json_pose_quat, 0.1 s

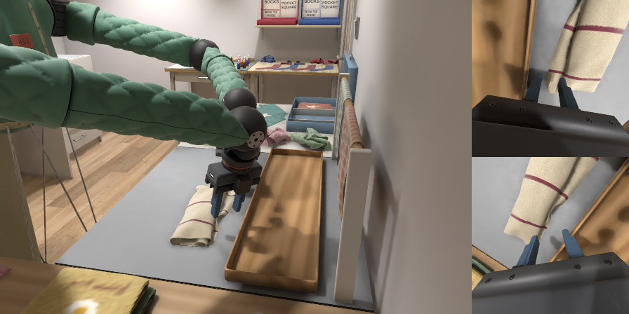R 763 -326 65, -22 16 -96, 76 64 -7, 47. L 768 -146 48, -3 -2 -100, -99 10 2, 32. Base. Camera 875 -1063 494, -11 92 -38, 99 12 -1
{"right": {"position": [0.763, -0.326, 0.065], "rotation": [0.136, -0.423, -0.896, -0.027], "gripper": 0.047}, "left": {"position": [0.768, -0.146, 0.048], "rotation": [0.018, 0.670, -0.742, 0.000], "gripper": 0.032}, "base": [0.000, 0.000, 0.000]}

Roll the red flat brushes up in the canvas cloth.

{"right": {"position": [0.762, -0.327, 0.066], "rotation": [0.116, -0.354, -0.927, -0.030]}, "left": {"position": [0.767, -0.144, 0.044], "rotation": [0.010, 0.670, -0.742, 0.001]}}
